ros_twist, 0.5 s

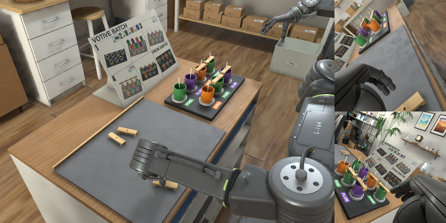R 520 -256 187, -3 44 -90, 59 73 34, 81, tips 13 -10 103, 18 89 104, 3 90 105, -11 90 102, -24 88 86. L 259 527 56, 0 -1 -100, -64 77 -1, 42, tips 12 -12 105, 20 -66 105, 5 -67 105, -8 -34 55, -18 -32 50. Base. Camera -129 807 662, 63 -46 -62, -59 -81 1

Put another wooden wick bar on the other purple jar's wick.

right_twist: {linear: {x: 0.000, y: 0.000, z: 0.000}, angular: {x: 0.00, y: 0.00, z: 0.00}}
right_gripper: {position: 0.081}
right_thumb: {thumb_x: 0.000, thumb_y: 0.000, thumb_z: 0.000}
right_index: {index_x: 0.000, index_y: 0.000, index_z: 0.000}
right_middle: {middle_x: 0.000, middle_y: 0.000, middle_z: 0.000}
right_ring: {ring_x: 0.000, ring_y: 0.000, ring_z: 0.000}
right_little: {little_x: 0.000, little_y: 0.000, little_z: 0.000}
left_twist: {linear: {x: 0.001, y: -0.001, z: -0.006}, angular: {x: 0.00, y: 0.00, z: 0.00}}
left_gripper: {position: 0.042}
left_thumb: {thumb_x: 0.000, thumb_y: 0.000, thumb_z: 0.000}
left_index: {index_x: 0.000, index_y: 0.000, index_z: 0.000}
left_middle: {middle_x: 0.000, middle_y: 0.000, middle_z: 0.000}
left_ring: {ring_x: 0.000, ring_y: 0.000, ring_z: 0.000}
left_little: {little_x: 0.000, little_y: 0.000, little_z: 0.000}
cmd_vel: {linear: {x: 0.000, y: 0.000}, angular: {z: 0.000}}
